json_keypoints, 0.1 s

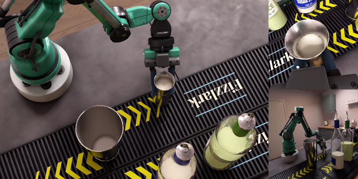R 293 48 65, 34 -72 -60, -91 -42 0, 28. Camera 365 -300 1026, -13 32 -94, 93 37 -1
{"arm": {"points": [251.9, 134.8, 136.5, 314.5, 58.0, 64.6, 271.0, 37.7, 64.5]}}

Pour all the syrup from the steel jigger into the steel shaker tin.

{"arm": {"points": [251.9, 134.6, 136.6, 301.8, 52.0, 64.5, 283.6, 43.5, 64.5]}}
